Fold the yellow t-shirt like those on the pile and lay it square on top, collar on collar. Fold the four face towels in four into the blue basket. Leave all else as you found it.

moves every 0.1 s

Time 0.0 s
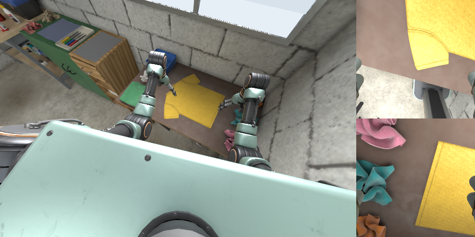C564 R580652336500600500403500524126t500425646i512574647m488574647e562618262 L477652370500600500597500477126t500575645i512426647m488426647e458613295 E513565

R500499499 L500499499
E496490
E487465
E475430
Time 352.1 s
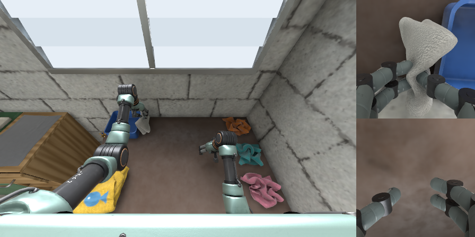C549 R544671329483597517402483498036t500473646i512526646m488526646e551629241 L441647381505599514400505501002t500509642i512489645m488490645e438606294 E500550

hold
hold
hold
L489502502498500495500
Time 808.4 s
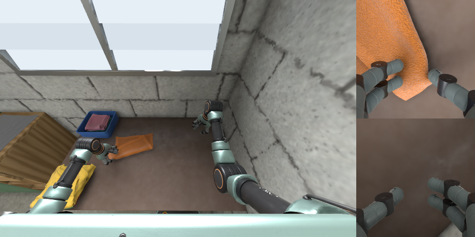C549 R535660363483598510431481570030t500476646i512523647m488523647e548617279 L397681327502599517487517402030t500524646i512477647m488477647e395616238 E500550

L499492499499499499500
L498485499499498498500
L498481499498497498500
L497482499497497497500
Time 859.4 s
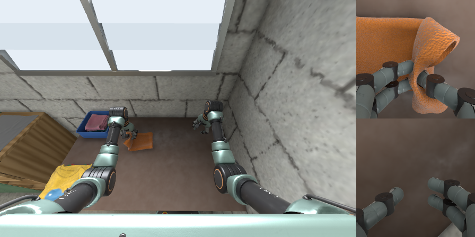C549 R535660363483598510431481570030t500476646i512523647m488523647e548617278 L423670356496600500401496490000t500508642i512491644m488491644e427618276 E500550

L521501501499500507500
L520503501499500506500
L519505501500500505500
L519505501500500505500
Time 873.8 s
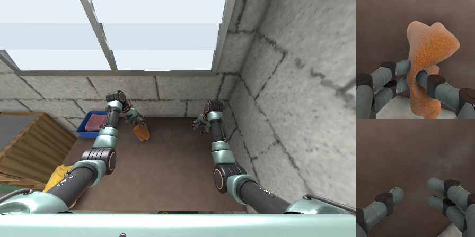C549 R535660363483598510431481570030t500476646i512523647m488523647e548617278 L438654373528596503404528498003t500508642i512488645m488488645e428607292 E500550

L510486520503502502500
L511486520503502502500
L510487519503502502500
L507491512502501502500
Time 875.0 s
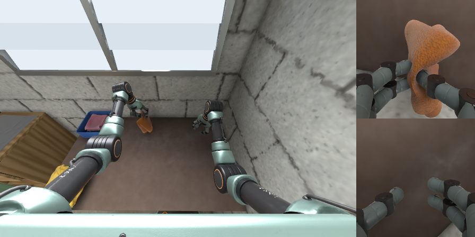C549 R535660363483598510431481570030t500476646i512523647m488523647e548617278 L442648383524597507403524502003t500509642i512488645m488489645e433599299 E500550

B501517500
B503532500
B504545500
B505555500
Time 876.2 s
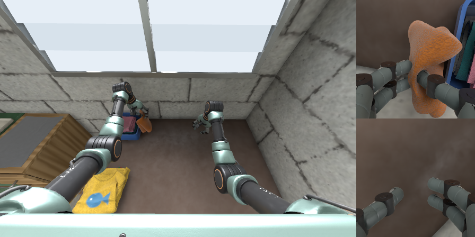C549 R536660363483598510431481570030t500476646i512523647m488523647e550617278 L444648383525597507403525502003t500509642i512488645m488489645e435599299 E500550

hold
hold
hold
hold
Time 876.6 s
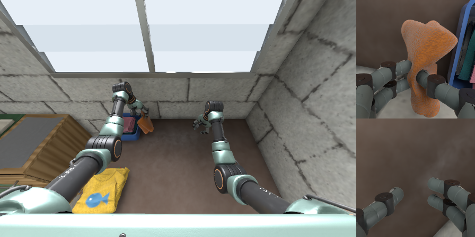C549 R534660363483598510431481570030t500476646i512523647m488523647e546617278 L442648383524597507403524502003t500509642i512488645m488489645e432599300 E500550

hold
hold
hold
hold
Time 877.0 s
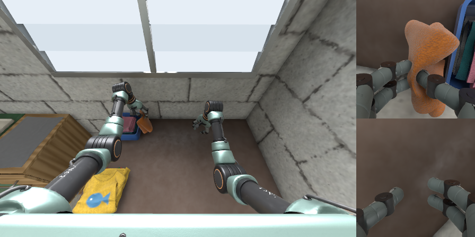C549 R535660363483598510431481570030t500476646i512523647m488523647e548617278 L443648383524597507403524502003t500509642i512488645m488489645e433599299 E500550

hold
hold
hold
hold
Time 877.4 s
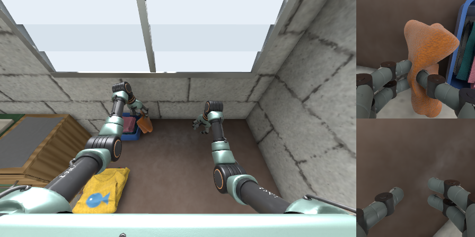C549 R535660363483598510431481570030t500476646i512523647m488523647e548617278 L442648383524597507403524502003t500509642i512488645m488489645e433599300 E500550

hold
hold
hold
hold
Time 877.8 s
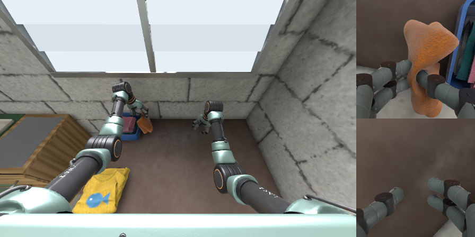C549 R535660363483598510431481570030t500476646i512523647m488523647e548617278 L442648383524597507403524502003t500509642i512488645m488489645e433599299 E500550

hold
hold
hold
hold
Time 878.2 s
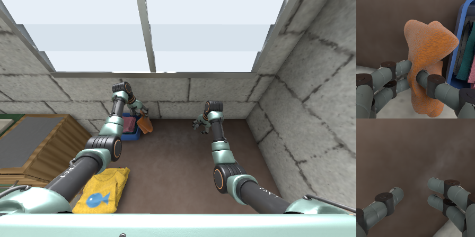C549 R535660363483598510431481570030t500476646i512523647m488523647e548617278 L442648383524597507403524502003t500509642i512488645m488489645e433599299 E500550

hold
hold
hold
hold
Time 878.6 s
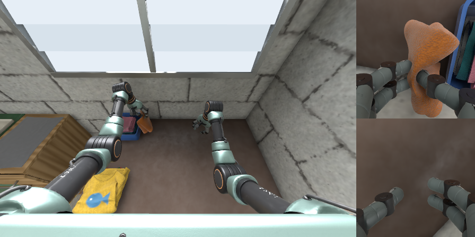C549 R535660363483598510431481570030t500476646i512523647m488523647e548617278 L442648383524597507403524502003t500509642i512488645m488489645e433599299 E500550

hold
hold
hold
hold
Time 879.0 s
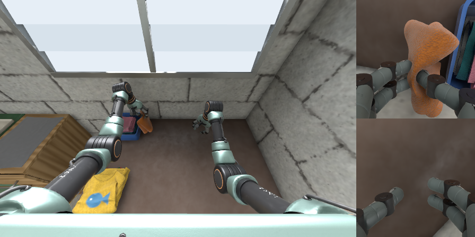C549 R535660363483598510431481570030t500476646i512523647m488523647e548617278 L442648383524597507403524502003t500509642i512488645m488489645e433599299 E500550

hold
L492500498
L485502498
L480503498
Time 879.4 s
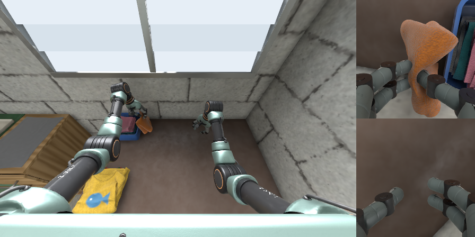C549 R535660363483598510431481570030t500476646i512523647m488523647e547617278 L439649383524597507403524502003t500509642i512488645m488489645e431599299 E500550

L480503498
L481504498
L480504498
L479503498500500501500
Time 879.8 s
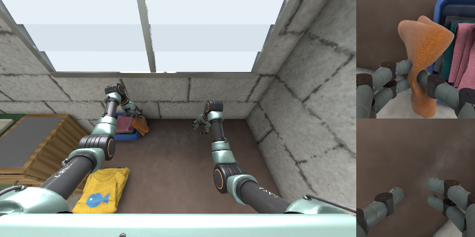C549 R535660363483598510431481570030t500476646i512523647m488523647e548617278 L431651383524597507403524502003t500509642i512488645m488489645e427598299 E500550

L476502499500500502500
L475502499
L474502499500500502500
L475502499
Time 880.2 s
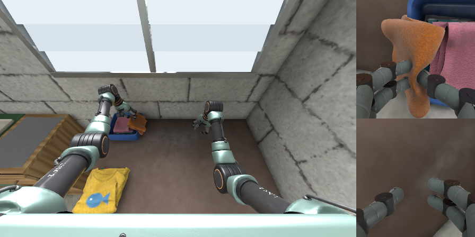C549 R535660363483598510431481570030t500476646i512523647m488523647e548617278 L419653383522597506402522502003t500509642i512488645m488489645e421593301 E500550

L474503498501500503500
L477503498501500505500
L478504498501499507500
L479504499502499508500
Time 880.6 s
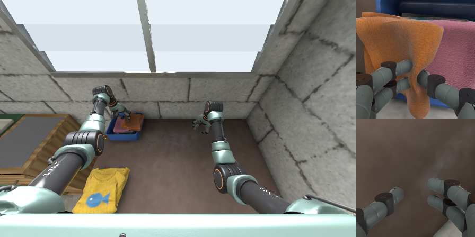C549 R535660363483598510431481570030t500476646i512523647m488523647e548617278 L411654383517598508401517501003t500509642i512488645m488489645e418592301 E500550

L479505498502500509500
L479504498502500509500
L480504498502499508500
L482506498502499508500i500521490
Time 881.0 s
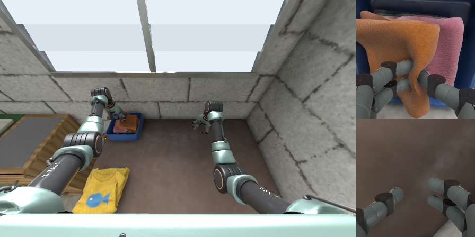C549 R535660363483598510431481570030t500476646i512523647m488523647e548617278 L401657383505599510400505501003t500509642i512489645m488489645e417594300 E500550

L485507498502500509500t500477486
L488507498503500509500
L490506498503499508500
L494504498502499505500t500476486
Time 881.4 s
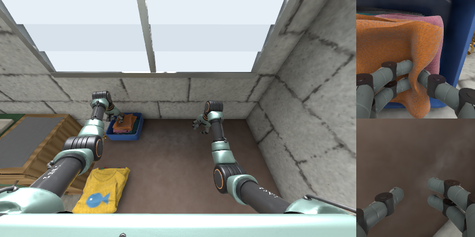C549 R535660363483598510431481570030t500476646i512523647m488523647e548617278 L395660383493599514400493500003t500509642i512489645m488489645e417596297 E500550

hold
hold
Lm500521490
Li500521490
hold
L501498498
hold
L501498498
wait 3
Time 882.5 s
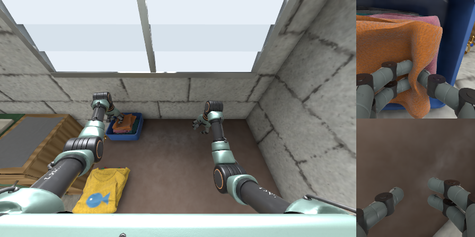C549 R535660363483598510431481570030t500476646i512523647m488523647e548617278 L394661383492599514400492500003t500509643i512489645m488489645e417597297 E500550

L501501497500500501500
L500503497500500502500
L501504497
L501504497500500502500
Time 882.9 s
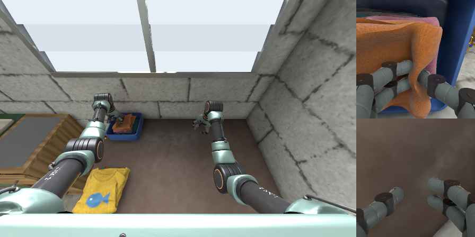C549 R535660363483598510431481570030t500476646i512523647m488523647e548617278 L394663383490598514401490500003t500510643i512489645m488489645e418598297 E500550

L501505497
L501505497500500502500
L501503497
L501501497
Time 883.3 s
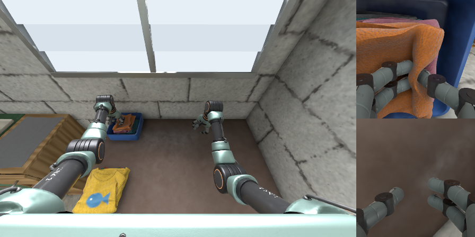C549 R535660363483598510431481570030t500476646i512523647m488523647e548617278 L394665382488598514401488500003t500510643i512489645m488489645e418599296 E500550

hold
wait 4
L500498499t500478487i500519491m500518491
L499498499t500490495i500508496m500508496
L498497499t500507501i500494500m500494500
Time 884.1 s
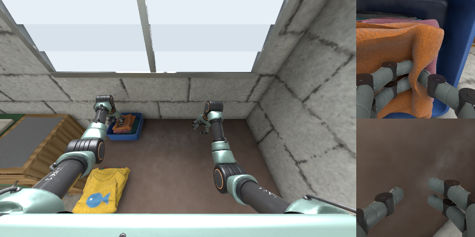C549 R535660363483598510431481570030t500476646i512523647m488523647e548617278 L394665382488598514401488500004t500510643i512489645m488489645e418598296 E500550

Lt500514503i500488502m500488502
L499498499t500515503i500488502m500488502
L499498499t500512503i500489502m500490502
L498497499t500504501i500492501m500496501
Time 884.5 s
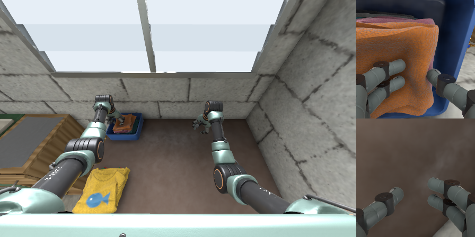C549 R535660363483598510431481570030t500476646i512523647m488523647e548617278 L393664383488598514401488500029t500524646i512478647m488478647e418598297 E500550

Lm500499500
L500498498t500498499i500496500
Li500498500
Li500499500m500501500
hold
Li500501500
L501497498t500503500i500499500m500498500
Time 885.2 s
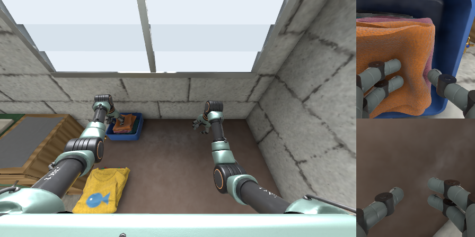C549 R535660363483598510431481570030t500476646i512523647m488523647e548617278 L392664383488598514401488500031t500524645i512474647m488477647e418598297 E500550

L500491498499500498500
L500484497499500497500
L500479497499501496500i500501500
L501479496499501496500t500503500i500498500m500496500
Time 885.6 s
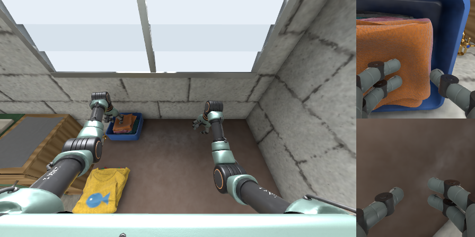C549 R535660363483598510431481570030t500476646i512523647m488523647e548617278 L392659382491599513400491500035t500526645i512473647m488475647e416597297 E500550

L505478494499499496500
L509478490499498497500i500498500
L511477488499499497500
L511477488499499497500
